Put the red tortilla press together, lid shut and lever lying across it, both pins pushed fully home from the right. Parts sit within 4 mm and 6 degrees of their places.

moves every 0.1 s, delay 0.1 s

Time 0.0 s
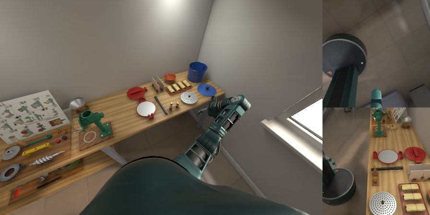C552 R584653345511599509582496443148t500416653i573542653m427542653e547619288

hold
B503500501
B510500503
B519500506
B529500509
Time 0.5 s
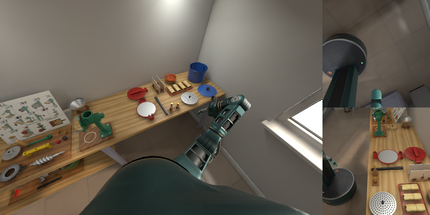C552 R584652345511599509582496443148t500416653i573542653m427542653e547619289

B539500512
B548501514
B555501516
B561501517
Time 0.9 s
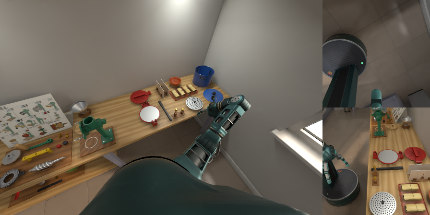C552 R584653345511599509582496443148t500416653i573542653m427542653e548619285

B566501518
B570501520
R499500501 B572501521
B572502521
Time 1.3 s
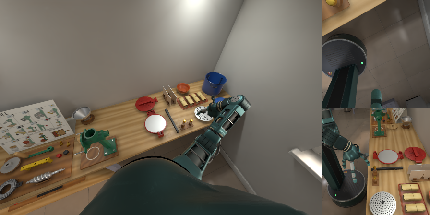C552 R584653345511599509582496443148t500416653i573542653m427542653e548619285

R499500501 B571502521
B569501519
B565501517
R501499498 B561501518
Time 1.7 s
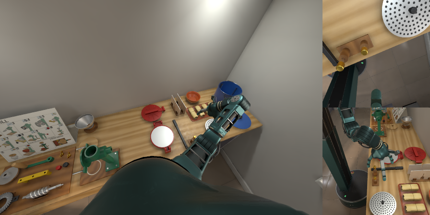C552 R584653345511599508582496443148t500416653i573542653m427542653e548618284

B554501516
B546501513
B538501511
B529500508
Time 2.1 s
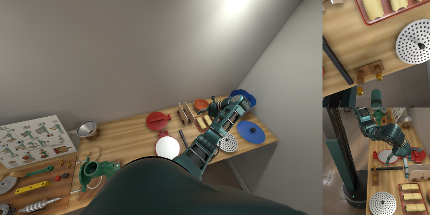C552 R584653345511599508582496443148t500416653i573542653m427542653e548618285

B519500504
B509500502
hold
hold
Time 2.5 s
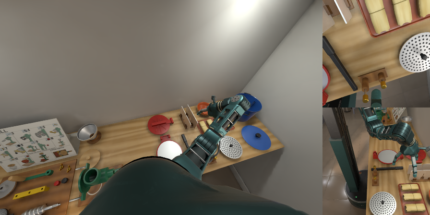C552 R584653345511599508582496443148t500416653i573542653m427542653e547618287

hold
hold
hold
hold
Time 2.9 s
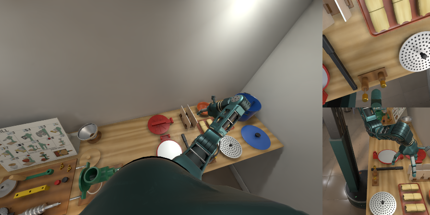C552 R584652345511599509582496443148t500416653i573542653m427542653e547618288

hold
hold
R496501499503497495500t500502500i499499500m501499500
R492503501507494490500t500507500i494497500m506497500
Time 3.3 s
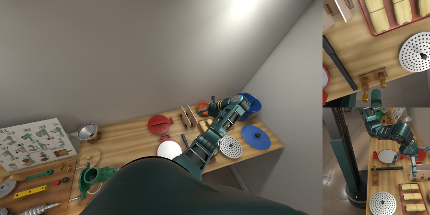C552 R584652345511599509582496444148t500416653i573542653m427542653e547618288

R486505501511491484500t500512500i490494500m510494500
R483506501513488480500t500511500i490494500m510494500
R477509502511482477500t500508500i491495500m509495500
R471511503506477476500t500505500i491495500m509495500
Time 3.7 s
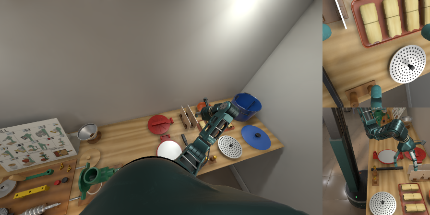C552 R579655346532591527588483455126t500429653i562536653m438536653e537629282

R468513504502475476500t500504500i491495500m509495500
R468513505500473477500t500506500i491495500m509495500
R469513506498472478500t500507500i491495500m509495500
R469513505496472479500t500508500i491495500m509495500
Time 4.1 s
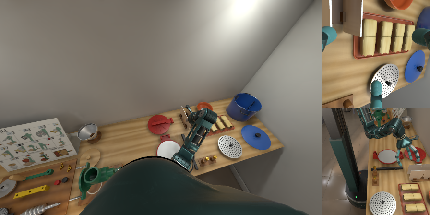C552 R566659348547576545588453487105t500436653i551530653m449530653e522640275

R469513504495471480500t500508500i496498500m504498500
R470513504495470480500t500508500i496498500m503498500
R470512505495470481500t500504500i500500499m500500499
R470512505494470482500t500505499i487493498m513493498
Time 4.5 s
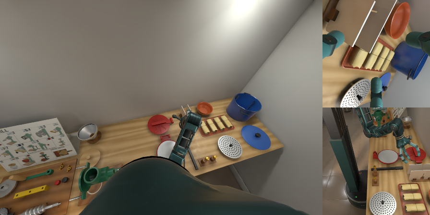C552 R553664351546565560567430525089t500446653i545526653m455526653e513644269

R471511506493470483500t500501500i499499500m501499500
R472511506492469483500t500504500i496498500m504498500
R472511505490469484500t500502500i505503501m495503501
R472511505488469485500
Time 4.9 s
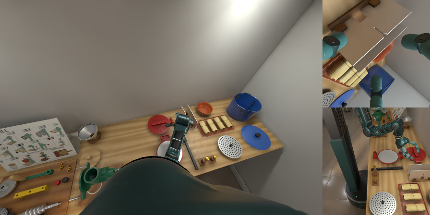C552 R541669353533562571531422555079t500449653i540523652m460523652e507646266

R472510506488469486500
R472510506488469487500
R472511506488469487500
R473511506488470486500
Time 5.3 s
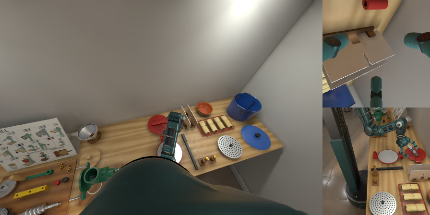C552 R529674356514570570487431571084t500450652i543525653m456525653e505645268

R473510506487470486500
R472509506486469487500
R472509507485470487500
R473509507484471488500
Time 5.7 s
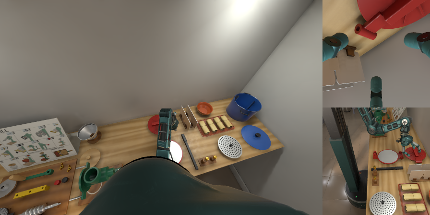C552 R517678358500581558444452567084t500450652i543525653m456525653e502644273

R473509507482472489500
R475509507480473489500
R477508507478476491500
R480507506478479493500
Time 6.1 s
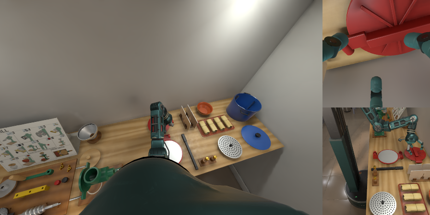C552 R506682360496594533415479548084t500450652i543525653m456525653e497639283

R484505505479483495500
R488504504482487496500
R491503503487491497500
R493502501492494498500
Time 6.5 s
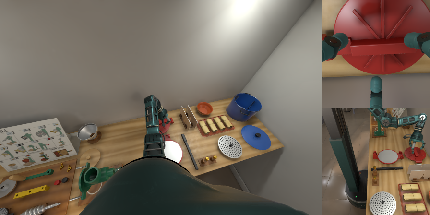C552 R500685361498600505405497530084t500450652i543525653m456525653e493630297

R496501500496497499500
hold
hold
hold
R503508501t500505500i496497500m504498500
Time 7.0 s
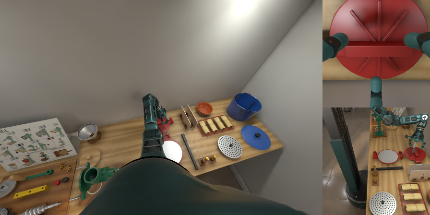C552 R499685361500600499404500527084t500450652i543525653m456525653e491626301

R505516502501500500500
R505520502t500505500i496497500m504497500
R502519501t500505500i495497500m505497500
R501516500t500505500i495497500m505497500
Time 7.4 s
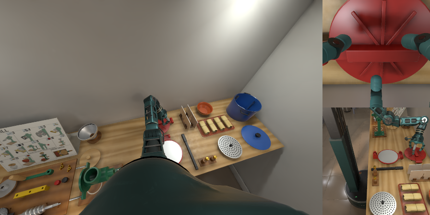C552 R500690362500600500404500527075t500455652i540523653m460523653e492626301

R500513500t500505500i495497500m505497500
Rt500505500i495497500m505497500
R499503500t500505500i495497500m505497500
Rt500505500i495497500m505497500
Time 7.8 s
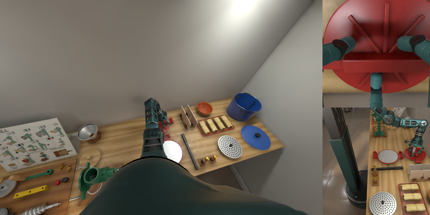C552 R501696362500600500404500527063t500461652i534520653m465520653e492625302

R500500499t500505500i495497500m505497500
Rt500505500i495497500m505497500
Rt500505500i495497500m505497500
Rt500505500i495497500m501499500
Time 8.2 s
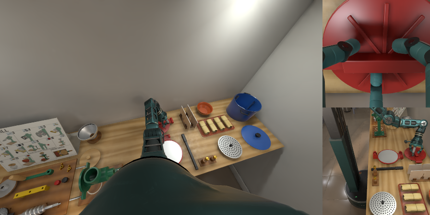C552 R500696362500600500404500527049t500467652i528516653m471517653e492626302

R500500500t500505500i495497499
Rt500505500i495497499
Rt500505500i495497500
Rt500505500
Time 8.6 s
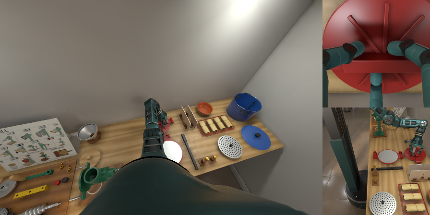C552 R500696362500600500404500527040t500474652i522513652m472516653e492626302

Rt500505500i496498500
Rt500505500i495497500
Rt500505500
Rt500505500i496497500
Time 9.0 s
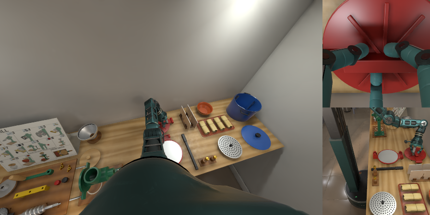C552 R500696362500600500404500527032t500480652i517510653m472516653e492626302

Rt500505500i495497500
Rt500505500i495497500
Rt500505500i495497500
Rt500505500i495497500
